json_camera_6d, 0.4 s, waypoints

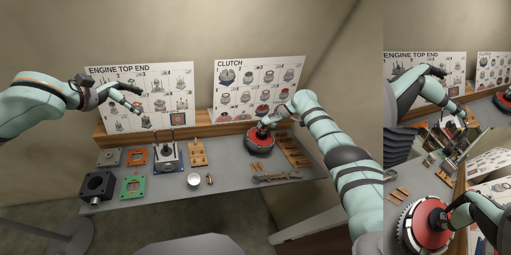R 339 23 698, -1 70 71, -100 -4 3, 9, tips 13 24 105, 13 53 106, 5 37 62. L -155 -78 427, 76 32 57, 18 73 -65, 81, tips 13 10 103, 18 -89 104, 3 -89 105. Base. Camera 1447, 1 -70 -71
{"right": {"position": [0.339, 0.023, 0.698], "rotation": [-0.052, 0.712, -0.700, -0.999, -0.045, 0.029], "gripper": 0.009, "thumb": [0.013, 0.024, 0.105], "index": [0.013, 0.053, 0.106], "middle": [0.005, 0.037, 0.062]}, "left": {"position": [-0.155, -0.078, 0.427], "rotation": [0.628, -0.599, -0.497, 0.181, 0.734, -0.655], "gripper": 0.081, "thumb": [0.013, 0.010, 0.103], "index": [0.018, -0.089, 0.104], "middle": [0.003, -0.089, 0.105]}, "base": [0.000, 0.000, 0.000]}

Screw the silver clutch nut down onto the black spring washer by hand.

{"right": {"position": [0.339, 0.024, 0.699], "rotation": [-0.588, 0.571, -0.573, -0.809, -0.424, 0.408], "gripper": 0.000, "thumb": [0.013, 0.035, 0.101], "index": [0.014, 0.042, 0.102], "middle": [0.005, 0.037, 0.059]}, "left": {"position": [-0.155, -0.078, 0.427], "rotation": [0.627, -0.600, -0.497, 0.181, 0.733, -0.656], "gripper": 0.081, "thumb": [0.013, 0.010, 0.103], "index": [0.018, -0.089, 0.104], "middle": [0.003, -0.089, 0.105]}, "base": [0.000, 0.000, 0.000]}
